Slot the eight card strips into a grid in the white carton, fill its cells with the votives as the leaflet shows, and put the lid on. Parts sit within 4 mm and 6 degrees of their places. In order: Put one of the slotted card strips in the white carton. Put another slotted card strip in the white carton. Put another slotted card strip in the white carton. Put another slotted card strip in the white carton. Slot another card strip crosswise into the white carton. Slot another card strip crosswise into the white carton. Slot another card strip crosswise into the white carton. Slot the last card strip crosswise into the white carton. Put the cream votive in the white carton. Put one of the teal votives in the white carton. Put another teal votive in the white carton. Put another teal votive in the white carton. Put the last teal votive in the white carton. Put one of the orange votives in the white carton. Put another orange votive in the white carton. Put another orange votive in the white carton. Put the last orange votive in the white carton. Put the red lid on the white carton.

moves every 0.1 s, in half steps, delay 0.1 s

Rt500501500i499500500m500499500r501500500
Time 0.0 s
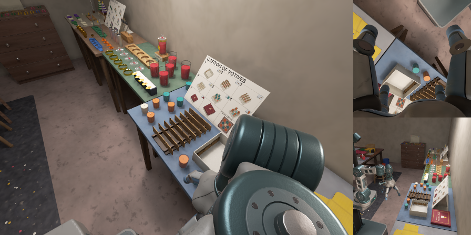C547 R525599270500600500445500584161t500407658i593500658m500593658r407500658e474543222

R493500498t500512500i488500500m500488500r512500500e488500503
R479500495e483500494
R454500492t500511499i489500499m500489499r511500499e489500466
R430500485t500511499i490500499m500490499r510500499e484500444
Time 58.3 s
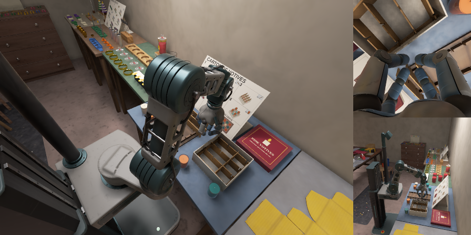C547 R540644366499600499423500564023t500479657i521500658m500521657r480500657e502545317

R470500544502464499500
R470500544500464500500
R468500545500462500500
R468500545500464500500e498508522
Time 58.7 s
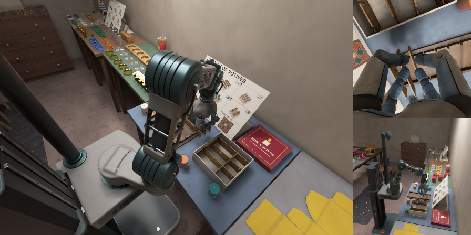C547 R534644376500600499409500541023t500479657i521500658m500521657r480500657e501545322

R466506550502466499500
R465512553502472499500
R469514547500482500500
R479512530
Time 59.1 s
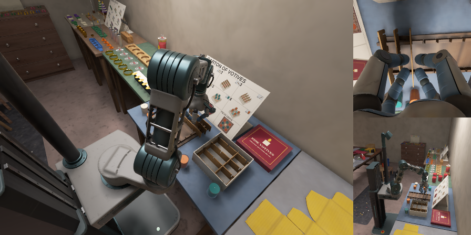C547 R527645387500600500401500517023t500479657i521500658m500521657r480500657e501547328

R490506513
hold
hold
hold
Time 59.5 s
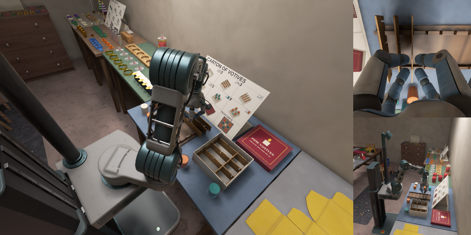C547 R524647391500600499401500514023t500479657i521500658m500521657r480500657e501548332

R501514497
R501526497
R500538500503500501500
R500542500
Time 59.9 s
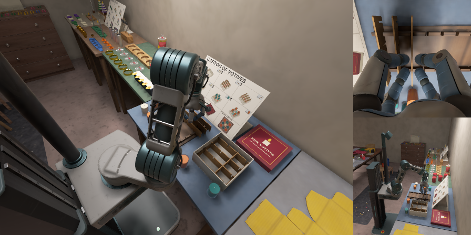C547 R524650391500600499401500514023t500479657i521500658m500521657r480500657e502548333

R499538498
R500526500
R500514500
hold
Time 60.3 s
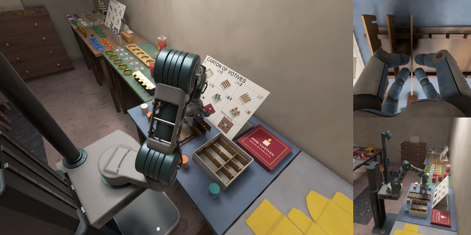C547 R524657391500600500401500514023t500479657i521500658m500521657r480500657e503550336

hold
hold
Rt500505500i495500500m500496500r504500500
hold
Rt500505500i495500500m500496500r504500500
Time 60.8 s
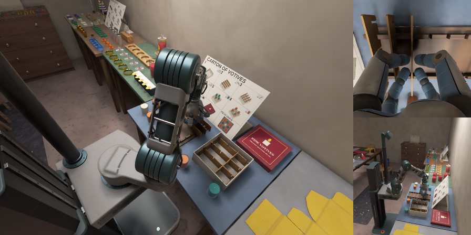C547 R524658391500600500401500514018t500482657i519500658m500519657r481500657e503550336

Rt500505500i495500500m500496500r504500500
Rt500505500i495500500m500496500r504500500
Rt500503500i494500500m500496500r504500500
Rt500499499i500500499m500496500r504500500
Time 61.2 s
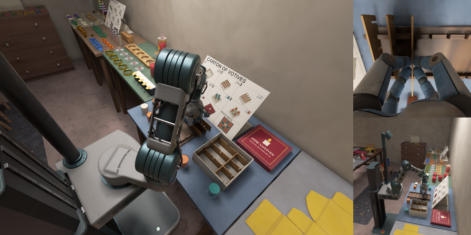C547 R524658391500600500401500514009t500487658i514500658m500515657r486500657e503550336

R500500500t500504498i494500497m500497498r504500498
Rt500510495i486500492m500489493r511500493
Rt500515492i478500487m500481488r519500488
R500492500t500515491i477500485m500479487r520500487
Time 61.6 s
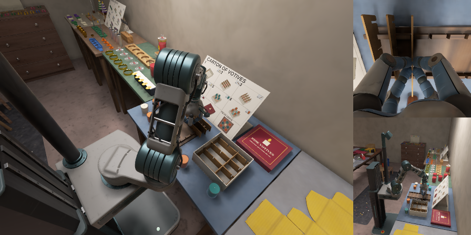C547 R524657391500600500401500514006t500488657i512500657m500513656r488500657e503550336

R500480500t500515492i477500486m500481489
R500460500
R500440500i478500487r519500489
R503432497500504500500
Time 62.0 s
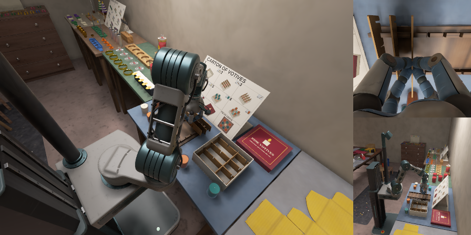C547 R524651391500600501401500514004t500489657i512500657m500512656r489500656e502549334

R506434489498510501500
R513450480498520501500
R521474470500530500500
R526492462500538500500
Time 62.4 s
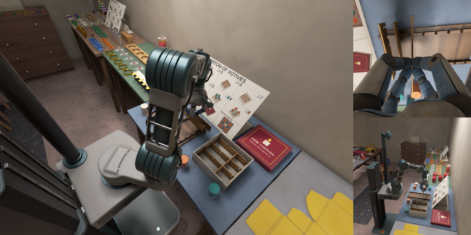C547 R526639388500600501403500524004t500489657i512500657m500512656r489500656e500546327

R528500461500540500500
R526500462498538501500
R525500460498538501500
R527500459500538500500
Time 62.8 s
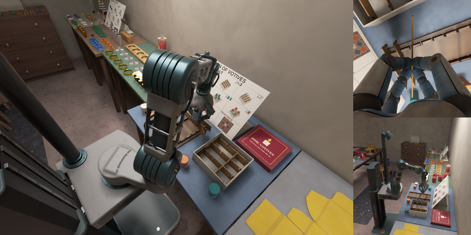C547 R532639379500600500414500551004t500489657i512500657m500512656r489500656e500545321

R528500461500538500500
R526500462500538500500
R526500462500540500500
R526500462500540500500
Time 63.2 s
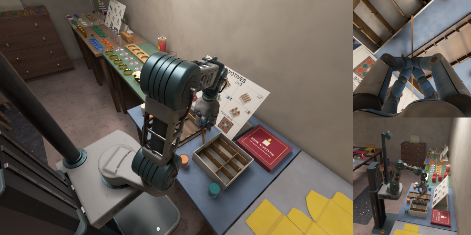C547 R537639371500600501432499573004t500489657i512500657m500512656r489500656e500544317

R526500462500538500500
R526500462499538498500
R527500459499538498500
R525500460500538500500
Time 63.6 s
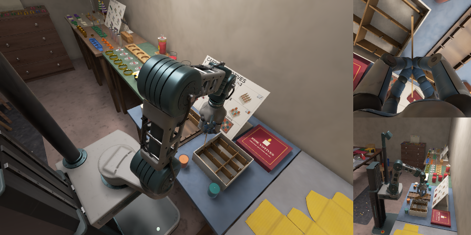C547 R543639362501600501456500590004t500489657i512500657m500512656r489500656e499544312

R526500462500538500500e503504480
R526500462500538500500
R525500460500538500500t500514492i478499486m501482489r519499488
R528500461500540500500
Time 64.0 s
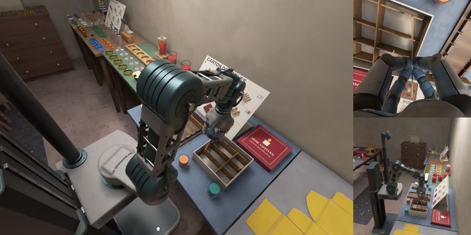C547 R548639354501600501482499598004t500489657i512500657m500512656r489500656e499545308

R530500460500538500500
R526502462500532500500i478499486m501482489r519499488
R520506469500520500500i478499486m501482489r519499488
R513508480500510500500i478499486m501482489r519499488
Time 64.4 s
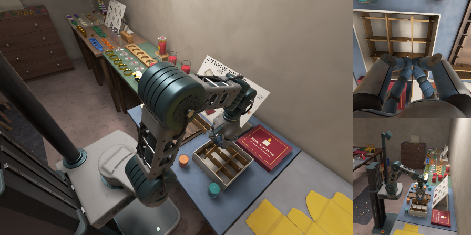C547 R553639345500600501508499600004t500489657i512500657m500512656r489500656e500545306

Ri478499486m501482489r519499488
R501500497i478499486m501482489r519499488
Ri478499486m501482489r519499488
Ri478498486m501482489r519498488
R500506500498500501500i478498486m501482489r519498488
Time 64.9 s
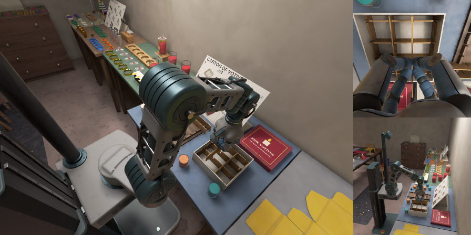C547 R554640344500600501510499599004t500489657i512500657m500512656r489500656e501545305

R500514500498500505500i478498486m501482489r519498488
R499526498i478498486m501482489r519498488
R500536500499500503500i478498486m501482489r519498488
R498540501i478498486m501482489r519498488
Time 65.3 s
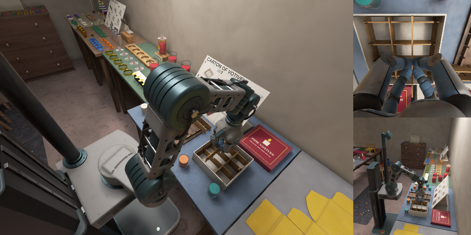C547 R554643343498600500510500599004t500489657i512500657m500512656r489500656e503545306

R498536501i478498486m501482489r519498488
R500530500i478498486m501482489r519498488
R500528500i478498486m501482489r519498488
R500530500i478498486m501482489r519498488
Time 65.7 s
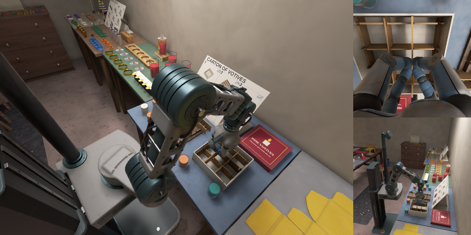C547 R554651343498600499510501599004t500489657i512500657m500512656r489500656e506547309

R500530500i478498486m501482489r519498488
R500526500i478498486m501482489r519498488
R500524500i478498486m501482489r519498488
R500516500i478498486m501482489r519498488
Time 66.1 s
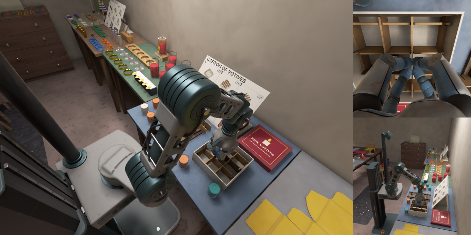C547 R554657343498600499510501599004t500489657i512500657m500512656r489500656e509548311

Ri478498486m501482489r519498488
Ri478498486m501482489r519498488
R500500500i478498486m501482489r519498488
Ri478498486m501482489r519498488
Rt500507496i488499493m501491495r510499494
R500498500t500501500i501500500m500499500r501500500
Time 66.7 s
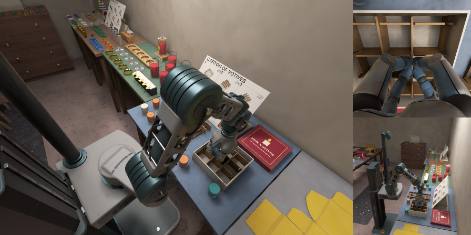C547 R554659343498600499510501599004t500489657i512500657m500512656r489500656e510549311

R500494500t500498500i502500500m500502500r498500500
R500492500t500496500i504500500m500504500r496500500
R500490500t500492500i507500500m500507500r493500500
R500490500t500492500i507500500m500509501r492500501
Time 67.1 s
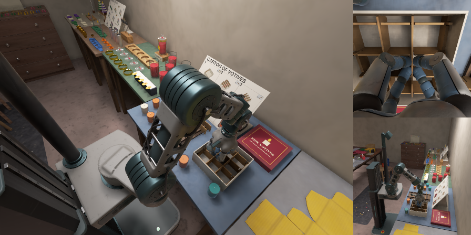C547 R554658343498600499510501599012t500485657i516500658m500516656r485500657e509548311

R500486500t500495500m500505501r495500501
R500478500t500499500i501500500m500501501
R499462503500498500500
R498444505500496500500
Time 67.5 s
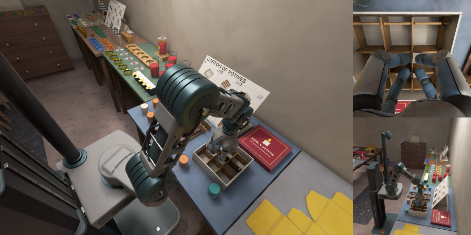C547 R554654343498600500510501599024t500479657i521500658m500521658r479500657e508547310

R493442516500488500500
R487462527500474500500
R484482536500466500500
R483494539501462502500
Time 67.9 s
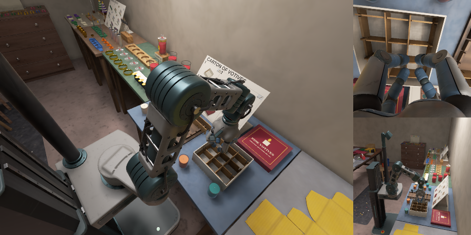C547 R552644347499600500497500600023t500479657i520500658m500521658r479500657e503545308

R481498540501462502500
R481500540502462499500
R482500542502464499500
R481500540502462499500
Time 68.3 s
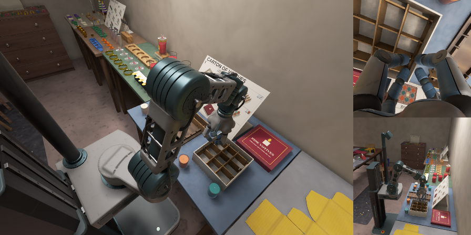C547 R549644356499600500470500595023t500479657i520500658m500521658r479500657e503545312

R481502540500462500500
R481500540500464500500
R482500542502462499500
R481500540502462499500
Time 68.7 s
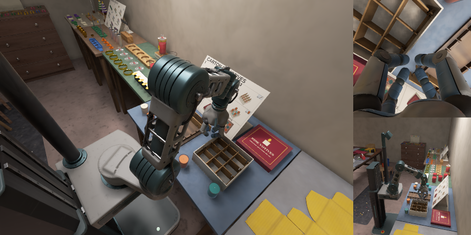C547 R545644365499600500445500583023t500479657i520500658m500521658r479500657e503546316

R481500540500462500500
R481500540500464500500
R482500542502464499500
R483500539502462499500e502510516
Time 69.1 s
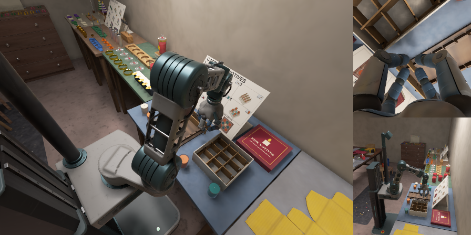C547 R541644373499600500424499565023t500479657i520500658m500521658r479500657e504546321

R481500540499462498500
R481500538499464498500
R482500542502462499500
R484500541502462499500
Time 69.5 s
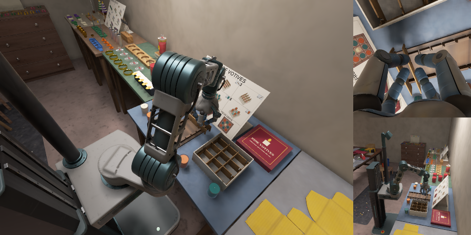C547 R537644382500600499409500541023t500479657i520500658m500521658r479500657e504548325

R481502544500466500500
R476510553500468500500
R477514550500476500500
R482514537502488499500
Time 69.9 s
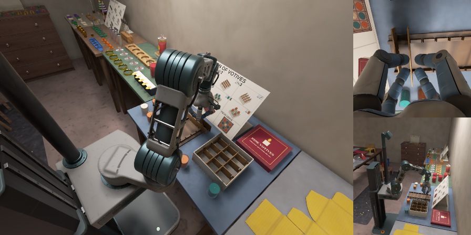C547 R533645392500600500402500517023t500479657i520500658m500521658r479500657e505549332

R489510521
hold
R499500503500500500500
hold
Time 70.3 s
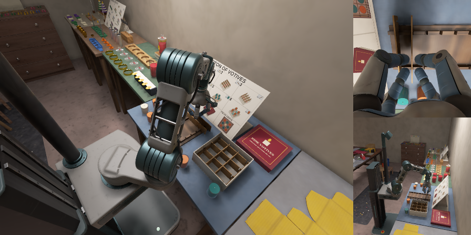C547 R531647396500600500401500514023t500479657i520500658m500521658r479500657e505550337

hold
R502512499
R502526499
R500538500
R500540500
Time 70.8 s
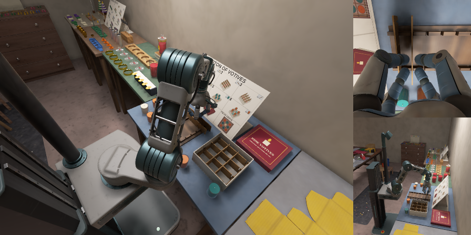C547 R532649396500600500401500514023t500479657i520500658m500521658r479500657e505551338

R500536500
R500526500
R500514500
hold
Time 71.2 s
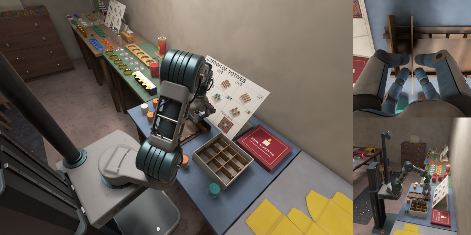C547 R532657396500600500401500514023t500479657i520500658m500521658r479500657e507553341

hold
hold
Rt500505500i495500500m500494500r505500500
hold
Rt500505500i495500500m500494500r505500500
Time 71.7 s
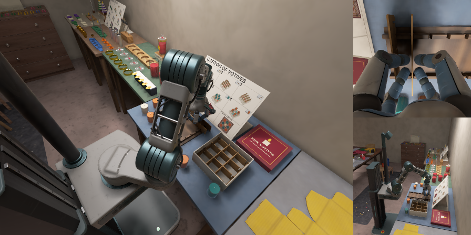C547 R532657396500600500401500514017t500482657i518500658m500518658r481500658e507553341

Rt500505500i495500500m500494500r505500500
Rt500505500i495500500m500494500r505500500
Rt500501500i494500500m500499500r505500500
Rt500503498i494500497m500493496r505500497
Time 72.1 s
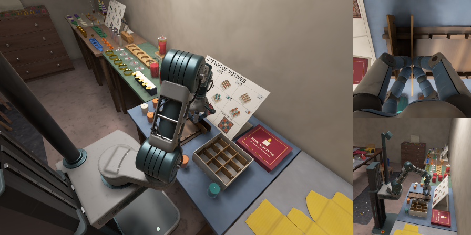C547 R532657396500600500401500514008t500487658i514500658m500513659r486500658e507553341

Rt500509495i487500492m500485491r513500492
Rt500514492i479500486m500477486r521500487
Rt500515492i479500486m500477486r521500487
R500492500t500514492
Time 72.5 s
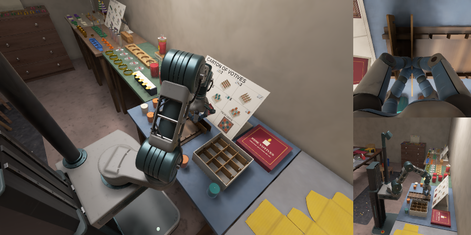C547 R532657396500600500401500514005t500488657i511500657m500511657r488500657e507553341

R500482500
R500464500
R500446500
R501434497
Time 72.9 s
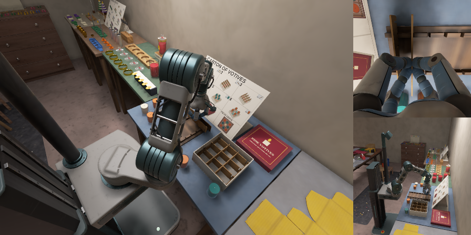C547 R532652396500600500401500514004t500488656i511500657m500511657r488500657e506552339

R503432492498504501500
R513446480498514501500
R523470461498524501500
R531490447500532500500
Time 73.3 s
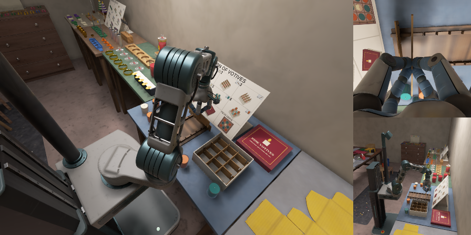C547 R533639393500600500402500521004t500488656i511500657m500511657r488500657e504548334

R533498442500536500500
R533500442500538500500
R533500442498536501500
R532500440498536501500
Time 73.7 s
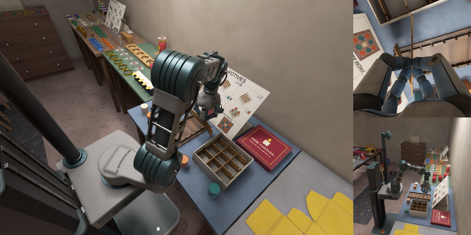C547 R540639381500600500411500546004t500488656i511500657m500511657r488500657e504547325

R535500441500536500500
R533500442500536500500
R533500442500536500500
R533500442500538500500
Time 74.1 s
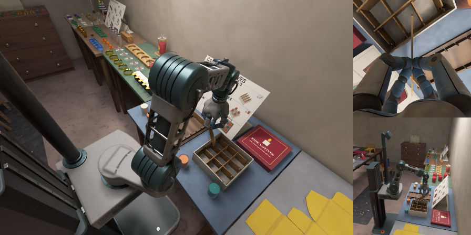C547 R547639368500600500426500568004t500488656i511500657m500511657r488500657e504546319

R535500441500538500500e503504469
R535500441498536501500
R532500440498536501500
R533500442499536498500
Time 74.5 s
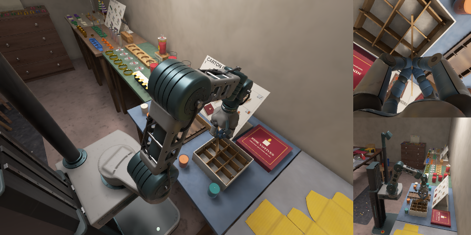C547 R554639355499600500447500585004t500488656i511500657m500511657r488500657e504546312

R533500442499536498500
R533498442500538500500
R533500442500536500500
R535500441499536498500
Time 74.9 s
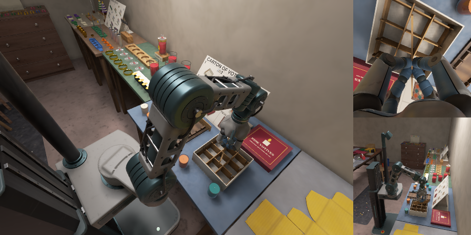C547 R560639343500600500472500596004t500488656i511500657m500511657r488500657e504546307

R533500442499536498500
R533500442500536500500
R533502442500536500500
R530504450500528500500
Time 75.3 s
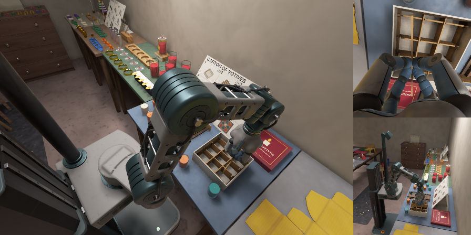C547 R567639330500600500499500600004t500488656i511500657m500511657r488500657e506546304

R520504464500516500500
R511504479500508500500
R505502490
hold
